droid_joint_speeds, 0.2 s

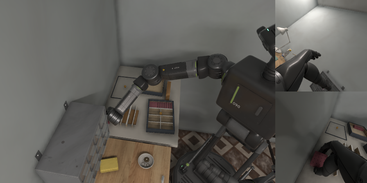R joints 67 47 -96 54 53 -86 164, 483 -575 18, 27 -29 -92, -73 -68 0, 52, tips 15 10 125, 23 77 126, 7 78 125, -10 40 66, -21 39 60. L joints 30 18 -10 121 38 -33 76, 512 95 479, 37 -92 15, -84 -40 -36, 96, tips 15 12 123, 21 -106 124, 4 -106 125, -13 -107 122, -28 -104 102. Torso joints 349. Camera 807 170 1075, -42 -55 -72, -79 61 0

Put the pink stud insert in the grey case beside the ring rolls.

[0.00, 0.00, 0.00, 0.00, 0.00, 0.00, 0.00, 0.62, 0.000, 0.036, -0.005, 0.000, -0.001, -0.005, -0.002, -0.005, -0.004, 0.000, 0.000, -0.011, -0.002, 0.000, -0.012, 0.00, 0.00, 0.00, 0.00, 0.00, 0.00, 0.00, 0.00, 0.000, 0.000, 0.000, 0.000, 0.000, 0.000, 0.000, 0.000, 0.000, 0.000, 0.000, 0.000, 0.000, 0.000, 0.000, 0.000]
